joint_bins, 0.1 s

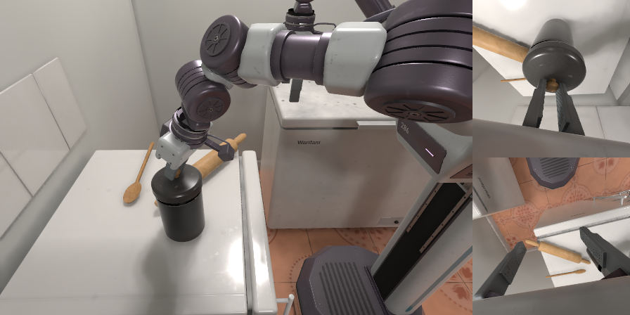R joints 138 25 -104 109 -84 43 171, 428 -130 291, 0 0 -100, 0 100 0, 104. L joints 119 12 -126 67 -50 25 126, 707 83 187, 36 -19 -91, 47 88 0, 20. Torso joints 676. Camera 586 499 563, -3 -78 -63, -100 3 1

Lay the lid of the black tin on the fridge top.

128 128 128 128 128 128 128 255 131 140 127 139 130 128 116 0 128
